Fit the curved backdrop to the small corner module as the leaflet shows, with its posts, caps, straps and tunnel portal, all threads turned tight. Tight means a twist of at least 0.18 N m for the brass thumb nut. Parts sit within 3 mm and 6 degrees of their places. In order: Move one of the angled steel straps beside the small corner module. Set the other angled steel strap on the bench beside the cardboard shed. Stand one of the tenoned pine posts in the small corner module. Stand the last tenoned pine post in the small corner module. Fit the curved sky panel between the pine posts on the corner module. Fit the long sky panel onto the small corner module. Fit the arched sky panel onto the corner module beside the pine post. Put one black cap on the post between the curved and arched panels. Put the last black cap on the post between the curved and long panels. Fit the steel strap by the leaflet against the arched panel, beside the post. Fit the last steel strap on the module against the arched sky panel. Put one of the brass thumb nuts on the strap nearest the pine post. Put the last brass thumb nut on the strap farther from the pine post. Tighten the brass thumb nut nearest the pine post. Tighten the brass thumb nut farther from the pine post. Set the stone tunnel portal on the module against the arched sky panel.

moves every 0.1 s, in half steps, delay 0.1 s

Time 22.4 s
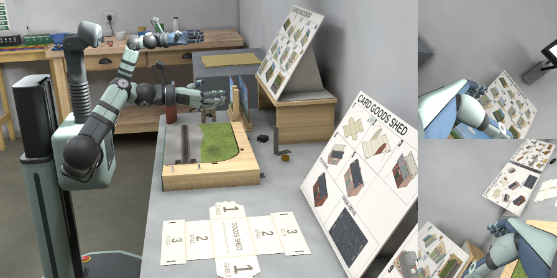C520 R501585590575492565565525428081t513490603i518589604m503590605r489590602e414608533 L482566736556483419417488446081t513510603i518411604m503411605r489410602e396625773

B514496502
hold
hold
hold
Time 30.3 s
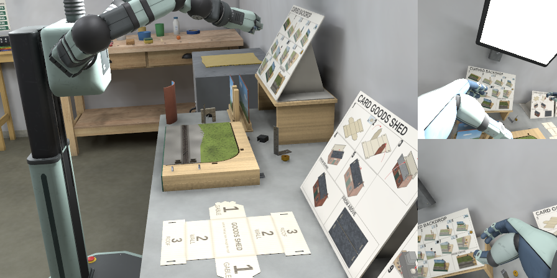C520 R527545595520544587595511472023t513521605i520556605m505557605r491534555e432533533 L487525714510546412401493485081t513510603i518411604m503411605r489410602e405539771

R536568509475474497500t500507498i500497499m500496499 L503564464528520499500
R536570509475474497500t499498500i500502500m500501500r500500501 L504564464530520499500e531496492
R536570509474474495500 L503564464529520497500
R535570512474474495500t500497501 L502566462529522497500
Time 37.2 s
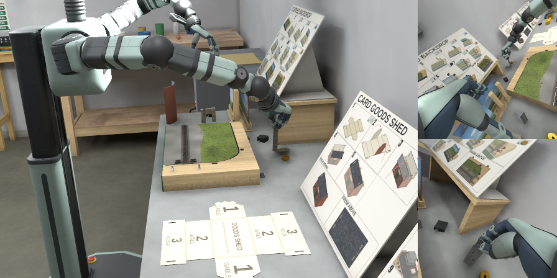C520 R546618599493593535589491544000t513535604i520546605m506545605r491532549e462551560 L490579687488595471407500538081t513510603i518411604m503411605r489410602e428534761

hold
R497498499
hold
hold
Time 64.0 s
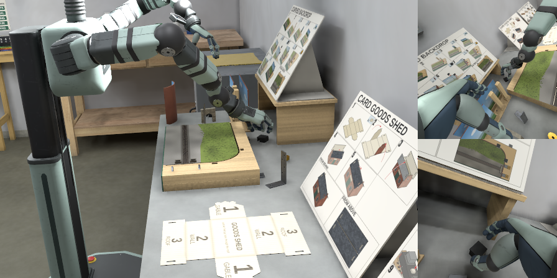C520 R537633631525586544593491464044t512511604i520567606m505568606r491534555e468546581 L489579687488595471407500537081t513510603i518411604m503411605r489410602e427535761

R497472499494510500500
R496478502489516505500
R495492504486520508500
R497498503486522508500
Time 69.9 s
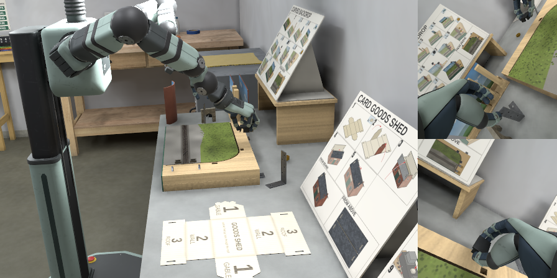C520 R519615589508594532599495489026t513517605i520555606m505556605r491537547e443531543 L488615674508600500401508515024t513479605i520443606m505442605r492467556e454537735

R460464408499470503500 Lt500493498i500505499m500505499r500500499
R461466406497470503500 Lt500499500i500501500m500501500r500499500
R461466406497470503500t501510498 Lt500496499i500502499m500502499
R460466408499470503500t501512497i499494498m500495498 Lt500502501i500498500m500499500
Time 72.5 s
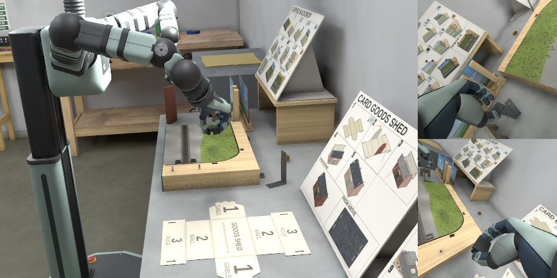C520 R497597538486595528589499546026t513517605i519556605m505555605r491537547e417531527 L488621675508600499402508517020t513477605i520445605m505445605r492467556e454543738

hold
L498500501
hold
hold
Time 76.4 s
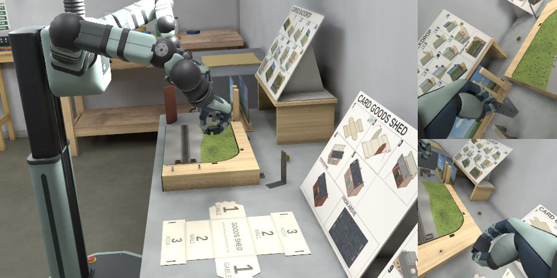C520 R497598537486595529589499546026t513517605i519555605m505555605r491537547e417531527 L488605675508600498402508517000t513465605i520455605m505454605r492468549e450532738

L499470503
hold
hold
hold
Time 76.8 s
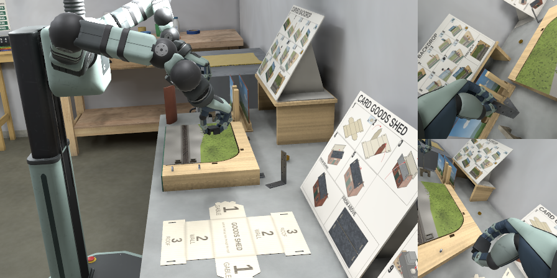C520 R497598537486595528589499546026t513517605i519555605m505555605r491537547e417531527 L488602675508600498402508517000t513465605i520455605m505454605r492468549e449529739

hold
B500495500
B500487500
L497498497 B499477500
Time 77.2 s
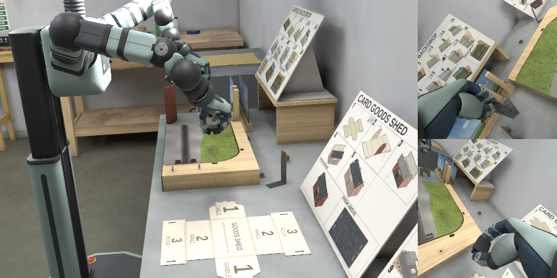C520 R497597536486595528589499546026t513517605i519555605m505555605r491537547e417531525 L488602673508600498402508517000t513465605i520455605m505454605r492468549e449529736

B499468500
B500459501
B500453501
B499448501
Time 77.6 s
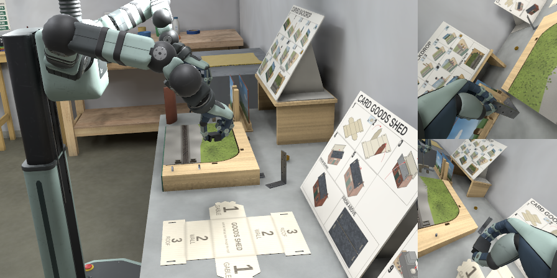C520 R498597518486595528589499546026t513517605i519555605m505555605r491537547e418531508 L489602655508600498402508517000t513465605i520455605m505454605r492468549e449529719

B499445501
B500444500
B500443500
B499443501
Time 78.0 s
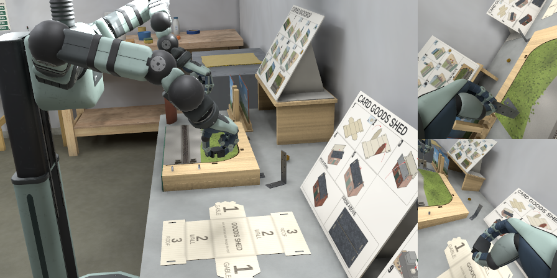C520 R499597493486595528589499546026t513517605i519555605m505555605r491537547e419531483 L490602630508600498402508517000t513465605i520455605m505454605r492468549e450529694

B499446501
B499451500
B500456500
B500463501
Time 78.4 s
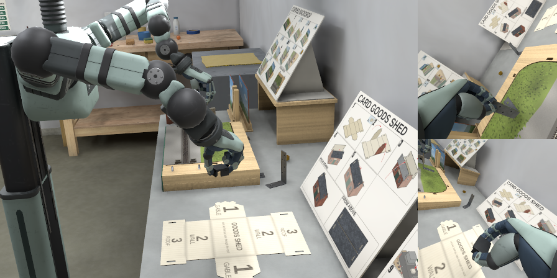C520 R500598471486595529588499547026t513517605i519555605m505555605r491537547e420531461 L490602608508600499402508517000t513465605i520455605m505454605r492468549e451529672

B500472501
B499481500
B500490500
hold
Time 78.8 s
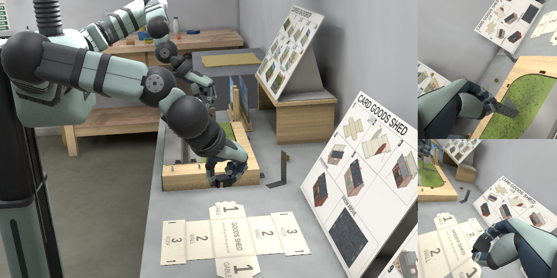C520 R501598462486595529588499547026t513517605i519555605m505555605r491537547e420531452 L491602599508600499402508516000t513465605i520455605m505454605r492468549e451530664

hold
hold
hold
hold
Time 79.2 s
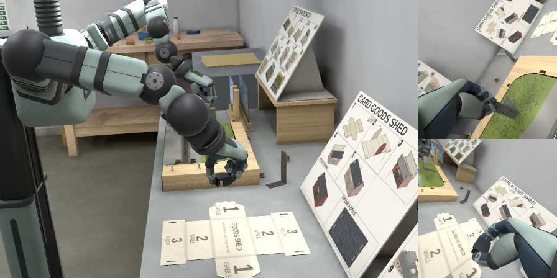C520 R501597463486595528588499547026t513517605i519555605m505555605r491537547e421531452 L491602600508600498402508516000t513465605i520455605m505454605r492468549e451529663

hold
hold
hold
hold
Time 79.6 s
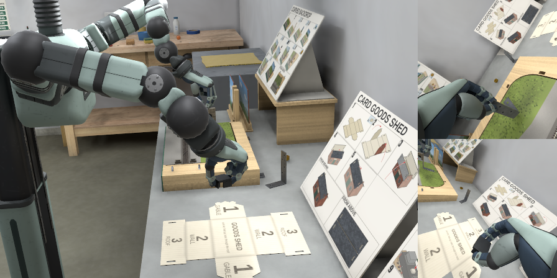C520 R501598462486595528588499547026t513517605i519555605m505555605r491537547e420531451 L491602599508600499402508516000t513465605i520455605m505454605r492468549e451529663

hold
L494498485500508500500
L491500467500518500500
L489502453499526498500
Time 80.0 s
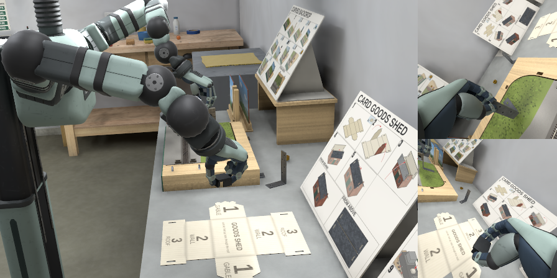C520 R501597462486595528588499547026t513517605i519555605m505555605r491537547e421531452 L490602596508600498403508523000t513465605i520455605m505454605r492468549e452530662

L487502443499532498500
L488500438499534498500
L487502436500536500500
L485502437500536500500e518522482
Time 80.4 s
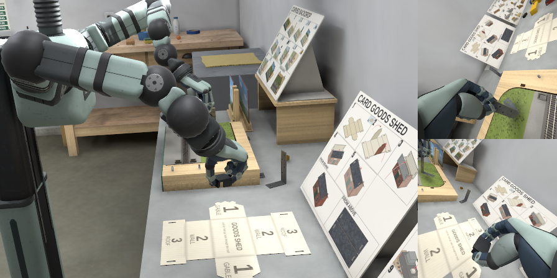C520 R501598462486595528588499547026t513517605i519555605m505555605r491537547e420531451 L488603582508600496412508547000t513465605i520455605m505454605r492468549e455532658

L485500437499536498500
L485502437497536499500
L485502437497534499500
L488502438499534498500
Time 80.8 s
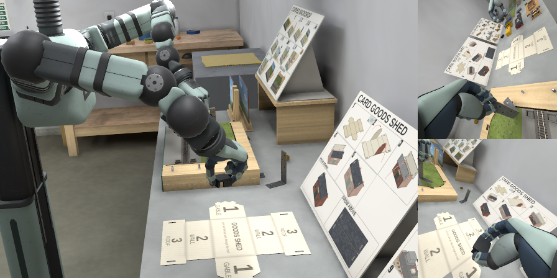C520 R501598462486595528588499547026t513517605i519555605m505555605r491537547e420531452 L485603567507600493428510568000t513465605i520455605m505454605r492468549e459535653

L487502436500536500500
L487502436498536501500e518520465
L487500436497536499500e517522463
L486502439497536499500e516518459
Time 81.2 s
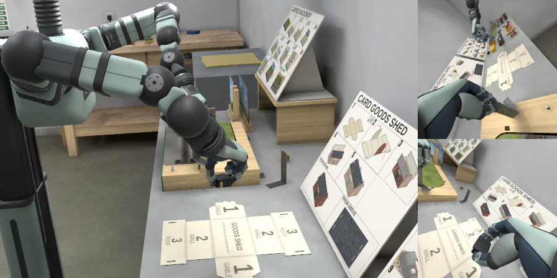C520 R501598462486595528588499547026t513517605i519555605m505555605r491537547e420531452 L483604553505599491449510586000t513465605i520455605m505454605r492468549e463539645

L487506443497534499500e514516460
L490518454497534499500e512524467
L492530469499536498500e511530474
L494544485500534500500
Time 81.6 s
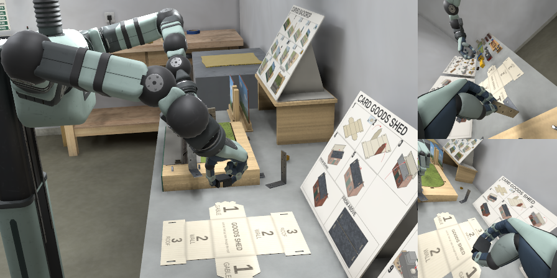C520 R501598462486595528588499547026t513517605i519555605m505555605r491537547e420531452 L481608542503599489474511596000t513465605i520455605m505454605r492468549e466543637

L497552497498530501500
L499546503498520501500
L499536503499510498500
L496524502499504498500
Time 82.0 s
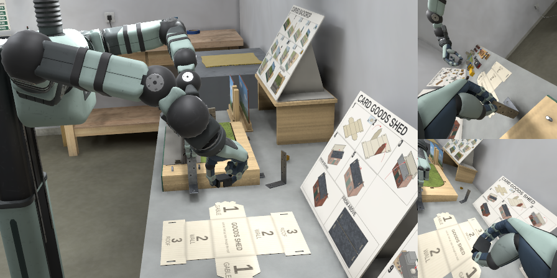C520 R501598462486595528588499547026t513517605i519555605m505555605r491537547e420531451 L481619541501599488490512599000t513465605i520455605m505454605r492468549e467550636

L496512502500502500500
L497506503
hold
L499500503
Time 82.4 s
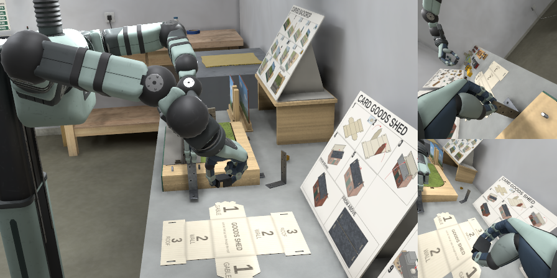C520 R501598462486595528588499547026t513517605i519555605m505555605r491537547e420531451 L481621541501599489491512599000t513465605i520455605m505454605r492468549e467551635

hold
hold
hold
L498502501
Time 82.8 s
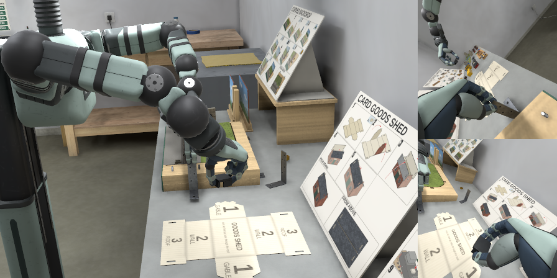C520 R501598462486595528588499547026t513517605i519555605m505555605r491537547e420531451 L481621541501599489491512599000t513465605i520455605m505454605r492468549e467551635

L498508501498502501500
L498510501
L500508500
hold
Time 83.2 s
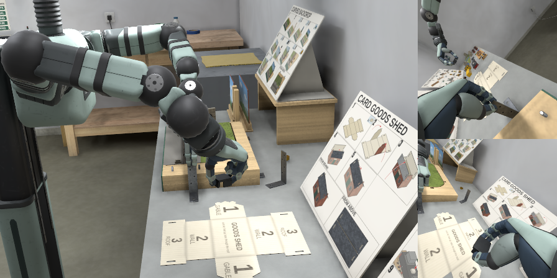C520 R501598462486595528588499547026t513517605i519555605m505555605r491537547e420531451 L481623541500599488492512599000t513465605i520455605m505454605r492468549e467552635

hold
Lt501491497i499504498m500504498
Lt500497499i500502499m500501499
Lt500501500i500499500m500499500
hold
Lt500501500i500499500m500499500
Lt500501500i500499500m500499500
Lt500503500i500497500m500497500
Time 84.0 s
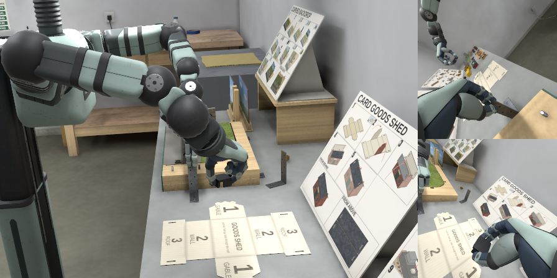C520 R501598462486595528588499547026t513517605i519555605m505555605r491537547e420531451 L481623541501599488492512599002t512467605i520453605m506452605r492468549e467553635

Lt500508500i500494500m500494500r500499502
Lm500494500r500499504
Lm500496500
Lt500502500m500499500r500499504
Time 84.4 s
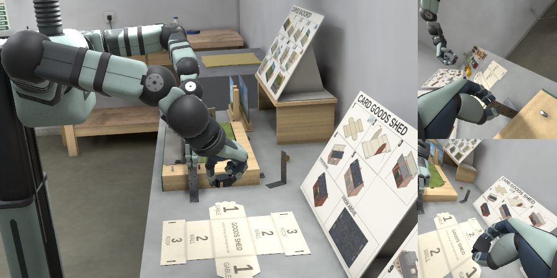C520 R501598462486595528588499547026t513517605i519555605m505555605r491537547e420531451 L481623541501599488492512599014t512474605i520447605m506446605r492468553e467553635

hold
Lr500499502
hold
L499496503
L497490503
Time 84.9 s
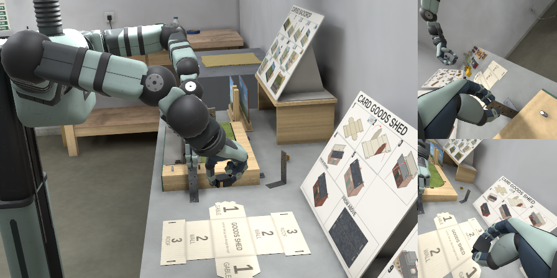C520 R501598462486595528588499547026t513517605i519555605m505555605r491537547e420531451 L482623541501599488492512599015t512475605i520447605m506447605r492467555e467552635

L496482502
L498476501
L498476501
L497486503e500502500
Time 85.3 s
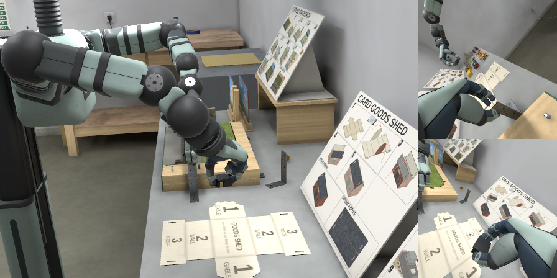C520 R501598462486595528588499547026t513517605i519555605m505555605r491537547e420531451 L482619541501599488492512599015t512475605i520447605m506447605r492467555e467550635

Le500504500
hold
hold
L502482514500494500500t500501500i499499500m500499500
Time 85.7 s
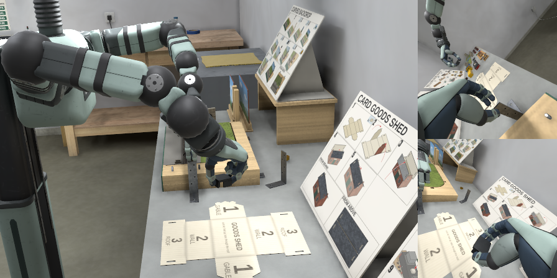C520 R501598462486595528588499547026t513517605i519555605m505555605r491537547e420531452 L482618541500599488492512599015t512475605i520447605m506447605r492467555e467550636

L507470534501488497500t500505500i499495500m500496500
L514472561503478497500m500495500
L522480584503470497500i500496500e481486569
L526484595503466497500e475494577
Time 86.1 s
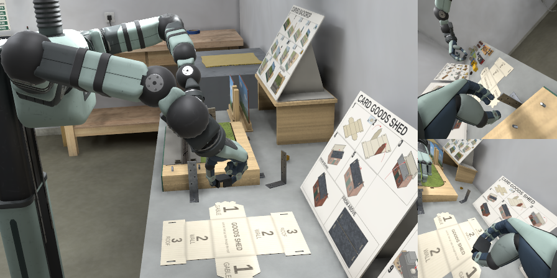C520 R501598462486595528588499547026t513517605i519555605m505555605r491537547e420531452 L485613553504599490476511597024t512479605i520442605m506442605r492467555e464546647

L526486595503466497500
L526486595504466498500
L526484595504464498500
L526484595506464498500
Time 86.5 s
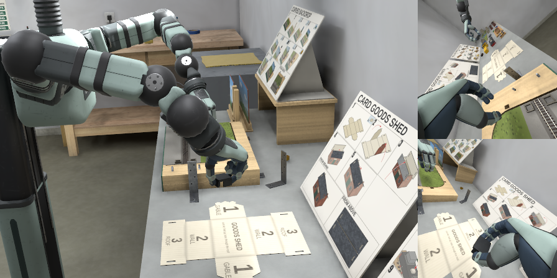C520 R501597462486595528588499547026t513517605i519555605m505555605r491537547e420531451 L491610574508599494452509587025t512479605i520442605m506442605r492467555e456543662

L527484597506466498500
L526484595504466498500e463496548
L526486595504464498500e464498543
L526486595506464500500e467494535
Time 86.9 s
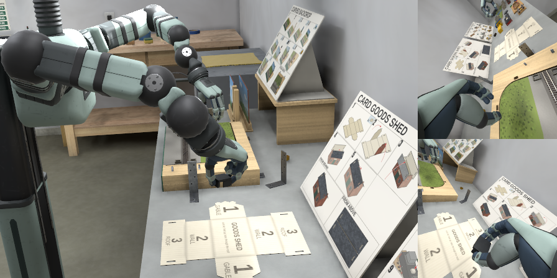C520 R501598462486595528588499547026t513517605i519555605m505555605r491537547e420531451 L498607596510599500430507571025t512479605i520442605m506442605r492467555e447541673

L528484594506466500500
L528482594506466500500
L526484595506466500500
L526484595504466500500
